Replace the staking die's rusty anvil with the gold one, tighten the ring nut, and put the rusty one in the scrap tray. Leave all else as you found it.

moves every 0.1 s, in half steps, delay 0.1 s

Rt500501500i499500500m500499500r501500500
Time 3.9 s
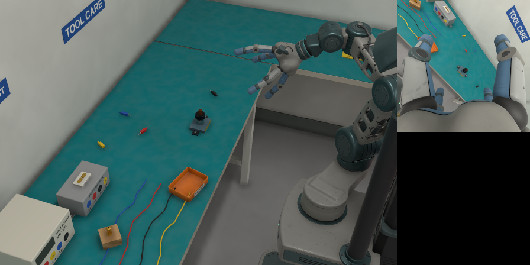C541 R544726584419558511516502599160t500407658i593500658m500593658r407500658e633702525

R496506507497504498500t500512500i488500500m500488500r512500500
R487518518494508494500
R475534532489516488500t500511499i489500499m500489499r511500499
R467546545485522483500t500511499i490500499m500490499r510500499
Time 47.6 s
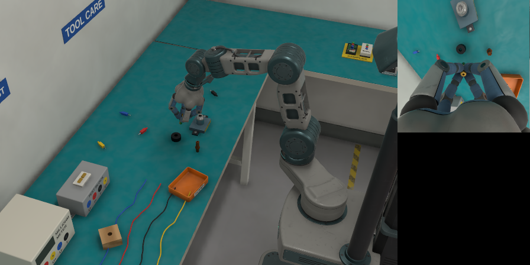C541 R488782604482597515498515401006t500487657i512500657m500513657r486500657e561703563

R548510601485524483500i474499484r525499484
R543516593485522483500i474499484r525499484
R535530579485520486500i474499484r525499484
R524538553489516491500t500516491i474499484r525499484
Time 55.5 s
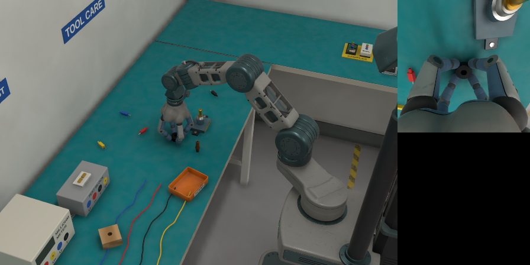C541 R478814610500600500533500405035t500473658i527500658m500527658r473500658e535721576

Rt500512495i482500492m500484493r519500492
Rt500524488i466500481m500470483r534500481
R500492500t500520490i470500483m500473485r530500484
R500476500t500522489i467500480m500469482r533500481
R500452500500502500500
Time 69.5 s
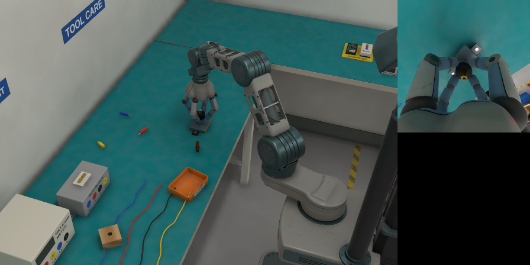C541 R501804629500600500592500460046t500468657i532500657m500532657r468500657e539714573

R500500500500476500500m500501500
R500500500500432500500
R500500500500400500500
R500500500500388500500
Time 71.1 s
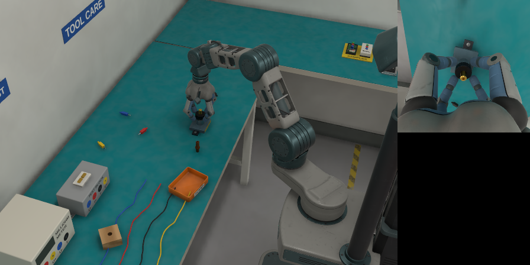C541 R501804630500600500430500571047t500467657i533500658m500533657r467500657e546713579

R498498499500386500500
R500500500500388500500
R500500500500388500500
R500500500500388500500
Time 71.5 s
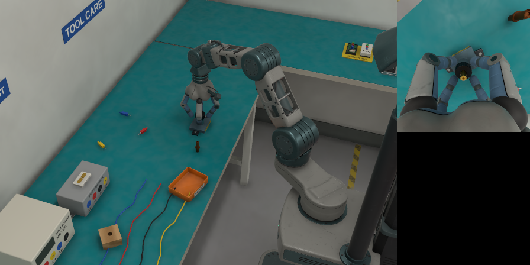C541 R501804629500600500400500497047t500467657i533500658m500533657r467500657e548713580

R500498500500388500500
R500500500500388500500
R500500500500388500500
R500500500500386500500
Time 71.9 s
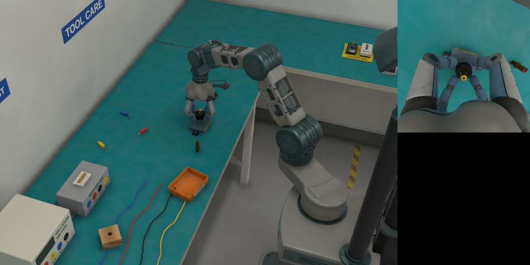C541 R501804629500600500434500425047t500467657i533500658m500533658r467500657e549714582

R500500500502386501500t500505500i495500500m500495500r504500500
R500500500502388501500
R500500500500412500500i494500500m500495500r504500500
R500500500500456500500t500505500i494500500m500495500r504500500
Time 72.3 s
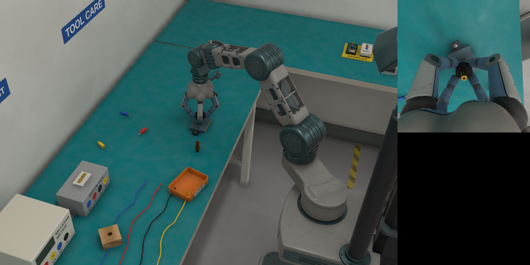C541 R501804629500600500514500401038t500471657i528500658m500529657r471500657e551715583

R500500500500488500500i495500500m500495500r504500500
Rt500505500i499500499m500495500r504500500
Rt500499500i500500499m500500499r504500500
R500500500500508500500t500511495i481500492m500482492r516500493
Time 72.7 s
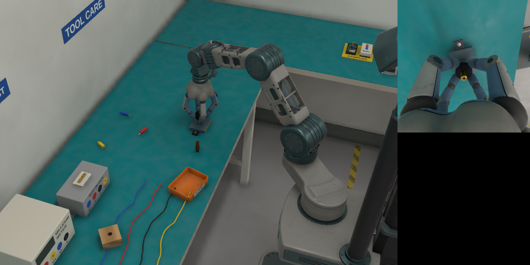C541 R501804629500600500519500402034t500474658i527500658m500527658r474500658e551715583

R500500500500546500500t500520489i467500482m500469482r528500484
R500500500500588500500t500523488i465500480m500467481r531500481
R500498500500608500500t500523488i464500479m500466479r532500480
R500498500500612500500t500525486i461500474m500462475r536500476
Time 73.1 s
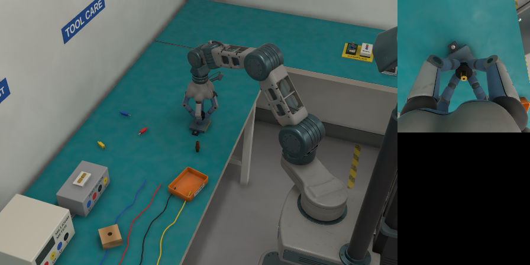C541 R501804630500600500468500405030t500476657i525500657m500525657r476500657e550715582

R500498500500612500500t500528484i457500471m500459472r539500473e498498496
R500498500500614500500t500529483i456500469m500457470r541500471
R500498500500614500500
R500498500500612500500
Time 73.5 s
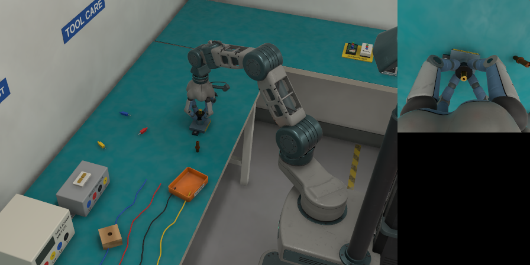C541 R501804630500600500414500450030t500476656i525500657m500524657r476500657e549714582

R500498500500612500500
R500498500500612500500
R500498500501614498500
R500498500501614498500
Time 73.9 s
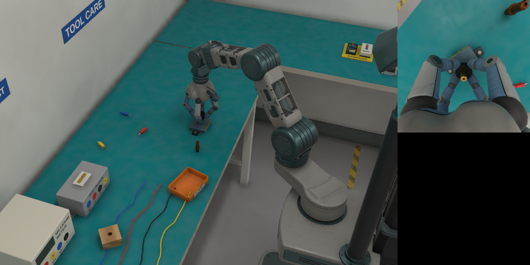C541 R501804630500600500404500528030t500476656i525500657m500524657r476500657e547713580

R500498500500612500500
R500498500500612500500
R500498500500612500500
R500498500500614500500
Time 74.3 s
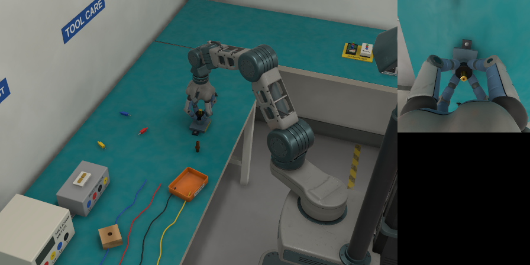C541 R501804629500600500464500593030t500476656i525500657m500524657r476500657e545713578

R500498500500614500500
R500498500500612500500
R500498500500612500500
R500498500500612500500
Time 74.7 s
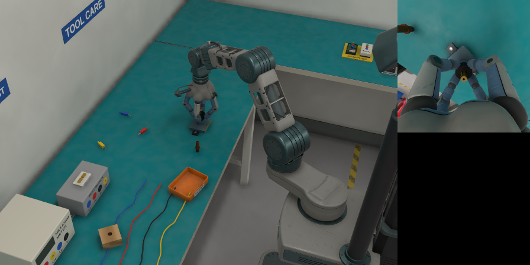C541 R501804629500600500534500594030t500476656i525500657m500524657r476500657e543713576

R500498500500614500500e497502498
R500498500500614500500
R500498500500612500500
R500498500500612500500t500522488i465500479m501466479r533500479
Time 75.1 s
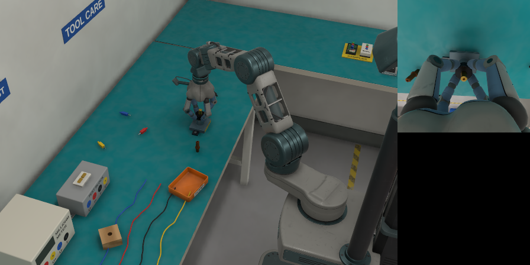C541 R501804629500600500595500530030t500476656i525500657m500524657r476500657e541714575

R500498500500612500500t500508497i487500495m500487495r512500495
R500498500500606500500t500499500i501500500m500501500r499500500
R500498500500568500500t500497500i503500500m500503500r497500500
R500500500500526500500t500495500i505500500m500505500r495500500
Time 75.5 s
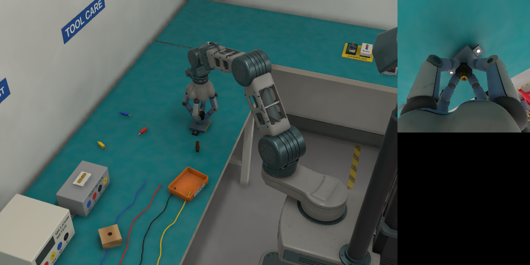C541 R501804629500600500594500465034t500474657i526500658m500526658r474500657e540714574

R500500500t500493500i507500499m500506499r494500500
Rt500495501i505500500r494500500
Rm500503500r497500500
R500500500500476500500
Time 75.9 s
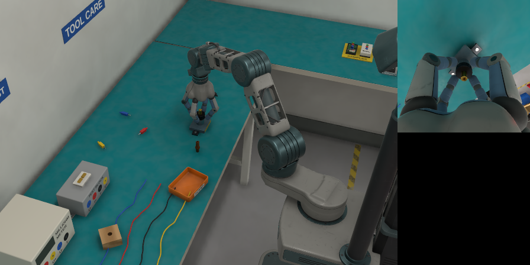C541 R501804629500600500592500460046t500467658i533500657m500532657r467500657e540715574

R500500500500432500500
R500500500500400500500
R500500500500388500500
R500500500500386500500
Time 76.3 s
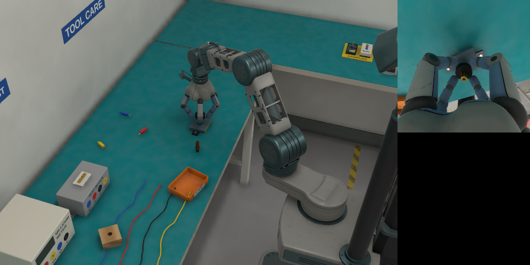C541 R501804630500600500599500511047t500467658i533500658m500533657r467500657e540714574

R500500500499386502500
R500498500499388502500
R500498500500388500500
R500500500500388500500
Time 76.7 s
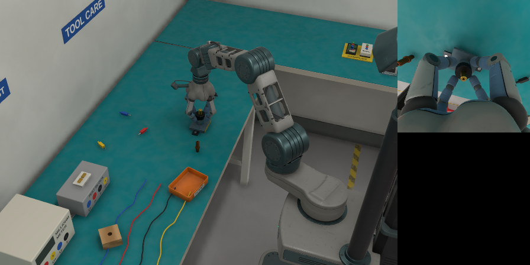C541 R501804630499600500560500580047t500467658i533500658m500533657r467500657e542713576

R500502500500388500500
R502500501500386500500
R501500498500386500500
R499500497500388500500
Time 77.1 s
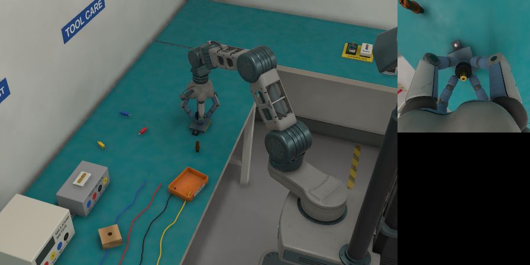C541 R501804630500600500482500598047t500467658i533500658m500533657r467500657e544713577

R500500500500388500500
R499500502500388500500
R500500500500388500500
R500500500500386500500
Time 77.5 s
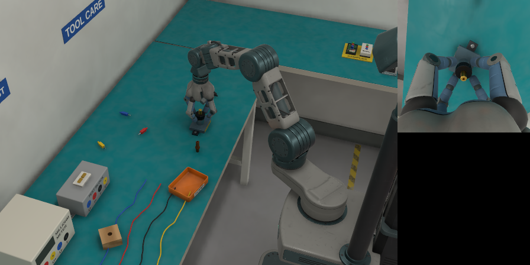C541 R501804630500600500416500555047t500467658i533500658m500533657r467500657e546713579

R500500500500386500500
R500500500500388500500
R500500500500388500500e514504511
R500498500500388500500
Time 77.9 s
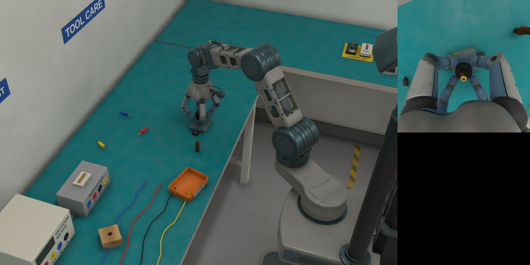C541 R501804629500600500403500476047t500467658i533500658m500533657r467500657e548714581

R502498501500388500500
R498500499500386500500
R498500499500386500500
R500500500500388500500t500506500i495500500m500495500r504500500
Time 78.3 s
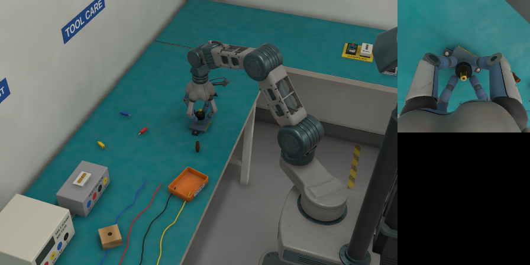C541 R501804629500600500461500408047t500467658i533500658m500533657r467500657e550715583

R500500500501388503500
R500500500501412503500t500506500i495500500m500495500r504500500
R502500501500456500500t500506500i495500500m500495500r504500500
Rt500506500i495500500m500495500r504500500
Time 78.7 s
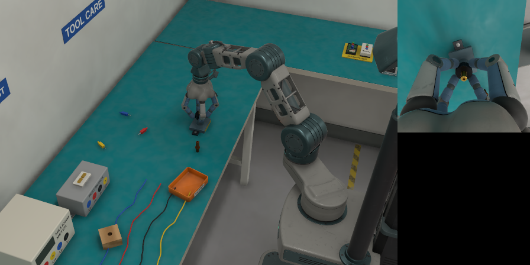C541 R501804630499600500518500402036t500473658i528500658m500528657r471500657e552715583

R498500499500498500500t500500499i495500500m500499500r504500500
Rt500502499i498500499m500499499r501500500
Rt500514493i482500491m500481491r517500492
R500500500500508500500t500526487i466500479m500465480r533500481
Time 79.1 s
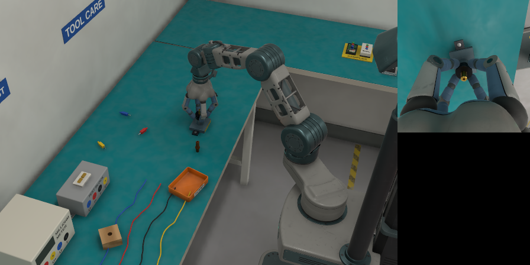C541 R501804630500600500520500402034t500474658i526500658m500527658r473500658e551716584

R500500500500546500500t500532480i456500468m500456469r543500470
R500498500500586500500t500531481i457500469
R499498497500608500500r541500471
R499498497500612500500
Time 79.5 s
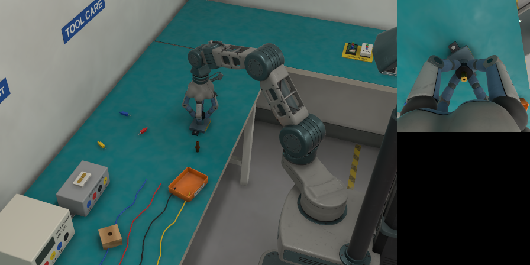C541 R501804630500600500469500405029t500477657i524500657m500525657r476500657e551715583

R498498499500612500500m500457470
R498498499500612500500
R498498499500612500500
R498498499498612499500
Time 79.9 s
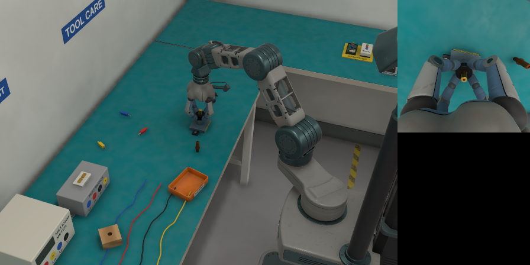C541 R501804630499600500415499448029t500477657i524500657m500525657r476500657e549714582

R498498499498612499500
R498498499501610498500e493498496
R498498499501610498500
R498498499500612500500
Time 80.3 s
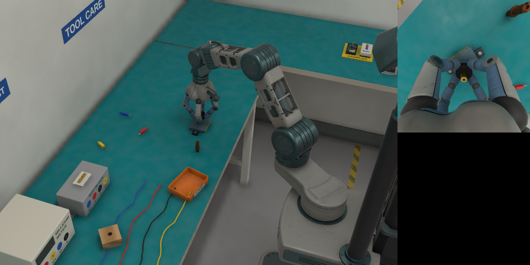C541 R501804629500600500403500525029t500477657i524500657m500525657r476500657e547713580

R497498501500612500500
R497498501500612500500
R497498501500612500500
R497498501500608500500
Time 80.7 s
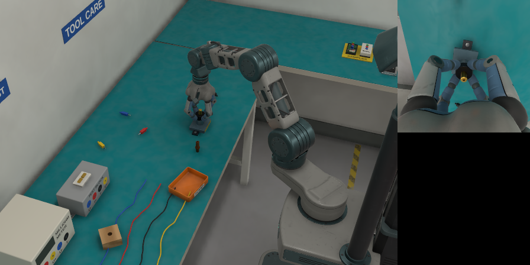C541 R501804629500600500461500592029t500477657i524500657m500525657r475500657e545713578

R497498501500590500500
R499498502500570500500
R499498502500558500500
R499498502500556500500
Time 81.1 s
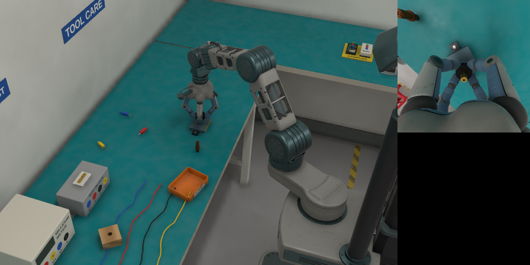C541 R501805629500600500510500600029t500477657i524500657m500525657r475500657e544713577

R500498500500556500500
R500498500500556500500
R500498500500556500500
R500498500500556500500t500530482r541500470
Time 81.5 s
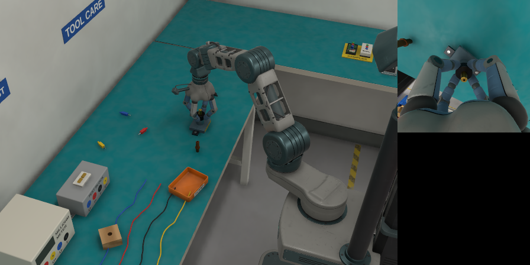C541 R501805629500600500552500585029t500477657i524500657m500525657r476500657e542713576

R500498500500556500500
R500498500500554500500
R500498500499542502500
R500498500499530502500
